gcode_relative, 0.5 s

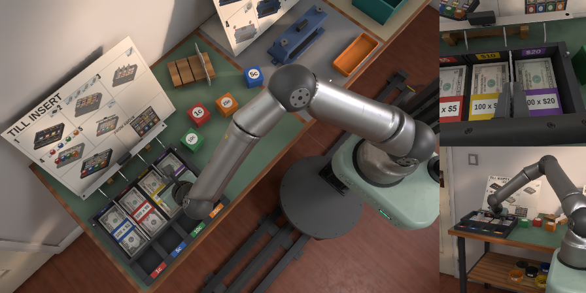R 524 -427 45, 0 -67 -74, -100 0 0, 2. Base. Camera 590 -143 1038, -24 -23 -94, -70 71 1

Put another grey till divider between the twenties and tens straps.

G91 G1 X0.6 Y-0.5 Z-0.5 A0.0 B0.0 C0.0 S18.3
